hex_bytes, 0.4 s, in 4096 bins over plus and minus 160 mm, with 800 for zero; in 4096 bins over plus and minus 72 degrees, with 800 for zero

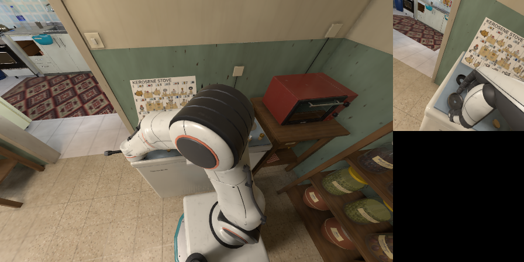R -320 676 404, -17 99 0, -15 -3 99, 31, tips 22 30 177, 22 103 178, 9 62 95, -14 58 85, -30 58 76. Base. Head -8 50. Camera 708, 0 77 64, 100 0 0

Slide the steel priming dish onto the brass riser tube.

6B48565A37ED7F8868E2B80080080080080080080080E7D77F580C7D97F780F7D7800800800800800
